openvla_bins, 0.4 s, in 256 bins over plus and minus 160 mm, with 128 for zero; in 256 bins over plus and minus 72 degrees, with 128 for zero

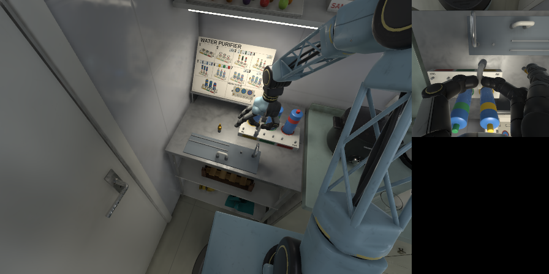R 257 -50 899, 0 61 79, -93 -30 23, 4, tips 0 -16 158, 30 104 172, 0 11 161, -30 104 172. Base. Camera 1674, 0 -59 -81

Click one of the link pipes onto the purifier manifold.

158 119 139 134 101 87 0 128 129 127 128 126 129 128 125 126 128 126 129 128 128 128
